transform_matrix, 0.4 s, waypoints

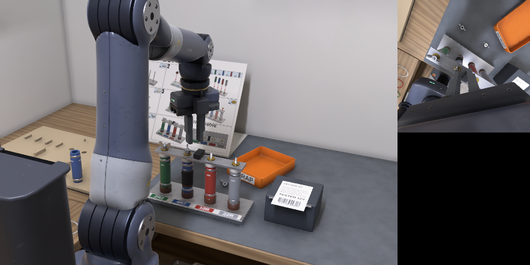R 439 19 180, 0 0 -100, 77 -64 0, 18. Camera -504 -400 652, 84 36 -41, 40 -92 1
matrix: 0.642 0.767 -0.002 0.439 0.767 -0.642 0.000 0.019 -0.001 -0.001 -1.000 0.180; gripper: 0.018

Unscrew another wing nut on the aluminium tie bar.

matrix: 0.642 0.767 -0.003 0.442 0.767 -0.642 -0.001 0.016 -0.003 -0.001 -1.000 0.180; gripper: 0.000
